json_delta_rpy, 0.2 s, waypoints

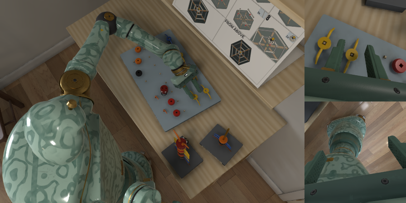R 281 -159 293, 0 0 -100, 0 -100 0, 110. L 497 293 74, 41 -59 -70, -82 -57 0, 36. Base. Camera 380 -198 1187, -6 40 -92, 99 -10 -11

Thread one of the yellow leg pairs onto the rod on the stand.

{"right": {"position": {"x": 0.0, "y": -0.1, "z": 0.0}, "rotation": {"roll": 0.1, "pitch": 0.0, "yaw": 0.0}}, "left": {"position": {"x": 0.4, "y": 0.0, "z": -22.5}, "rotation": {"roll": -0.2, "pitch": -0.2, "yaw": 0.1}}, "base": {"forward": -0.1, "left": 0.5, "turn_left": 0.0}}
